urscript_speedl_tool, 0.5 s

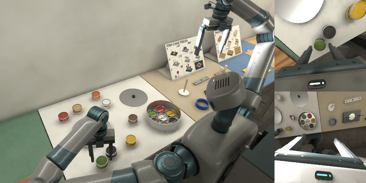R 382 408 878, 0 100 0, 95 0 31, 128. L -127 816 520, 1 100 -9, 99 0 14, 74. Camera 882, 3 61 79, 100 -5 0

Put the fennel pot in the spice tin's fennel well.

speedl(in_tool([0.000, 0.000, 0.000, 0.00, 0.00, 0.00]), a=5) # right
rq_move(0) # right
speedl(in_tool([0.002, 0.001, 0.035, 0.00, 0.00, 0.00]), a=5) # left
rq_move(107) # left
